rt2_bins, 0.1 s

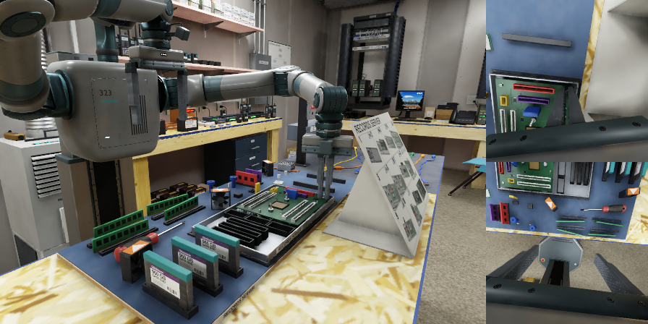R 361 -29 255, 0 0 -100, 0 -100 0, 128. L 688 262 40, 0 0 -100, 95 31 0, 7. Camera 993 -475 325, -61 75 -24, 78 63 0

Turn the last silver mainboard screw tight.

0 128 128 128 128 128 128 0 128 128 128 128 128 96 255
